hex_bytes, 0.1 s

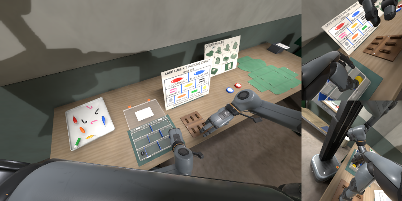R 332 575 220, -5 100 -5, -91 -7 -41, 96, tips 17 -13 122, 29 105 124, 6 107 125, -13 40 66. L 150 671 210, 3 98 21, 8 20 -98, 21, tips 17 -20 124, 26 -73 125, 6 -44 73, -13 -41 65. Base. Head 6 54. Camera 729, 0 81 58, 100 0 0

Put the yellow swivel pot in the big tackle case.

800800800800800800000800800800800800800800800800800800800800800800800800800C817F77F17FE800800800800800800800800800800800800800800
